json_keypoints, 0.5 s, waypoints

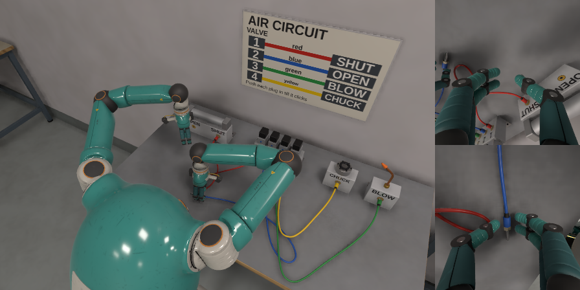R 318 -8 33, -5 2 -100, -96 -28 4, 25, tips 0 -22 145, 12 20 147, -12 20 146. L 462 157 141, 0 0 -100, 77 64 0, 25, tips 0 21 145, 12 -20 147, -12 -20 146. Base. Camera -202 -439 1015, 58 38 -72, 52 -86 -4
{"right": {"points": [323.7, -10.2, 152.9, 339.8, -1.8, 32.2, 296.7, -14.3, 34.0], "thumb": [0.0, -21.7, 145.2], "index": [11.5, 20.3, 146.7], "middle": [-11.5, 20.4, 146.3]}, "left": {"points": [462.2, 157.6, 261.3, 479.3, 171.4, 141.2, 445.1, 142.9, 141.3], "thumb": [0.0, 21.2, 145.4], "index": [11.5, -20.3, 146.6], "middle": [-11.5, -20.5, 146.1]}, "base": [0.0, 0.0, 0.000]}

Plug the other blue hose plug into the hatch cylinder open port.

{"right": {"points": [323.3, -10.7, 134.9, 339.9, -2.1, 14.3, 296.6, -14.1, 15.9], "thumb": [0.0, -21.2, 145.2], "index": [11.5, 19.9, 146.4], "middle": [-11.5, 19.9, 146.2]}, "left": {"points": [462.5, 157.7, 261.3, 479.7, 171.5, 141.3, 445.4, 143.0, 141.4], "thumb": [0.0, 21.4, 145.4], "index": [11.5, -20.4, 146.5], "middle": [-11.5, -20.6, 146.1]}, "base": [-0.1, 0.1, 0.000]}
